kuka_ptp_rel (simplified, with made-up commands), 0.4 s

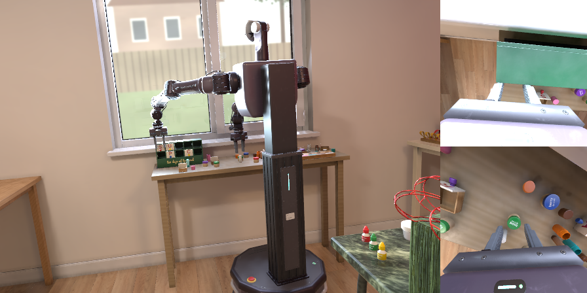R joints 77 9 -102 75 -73 -9 136, 476 0 71, 0 0 -100, 34 -94 0, 46. L joints 89 47 -110 42 -71 16 78, 584 503 147, 7 -2 -100, -17 -99 0, 40. Torso joints 769. Base. Camera -1496 730 481, 94 -29 -17, -30 -95 -7

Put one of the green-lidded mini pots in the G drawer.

R: PTP_REL {A1 0.04, A2 0.36, A3 0.02, A4 0.22, A5 0.00, A6 0.00, A7 -0.14}
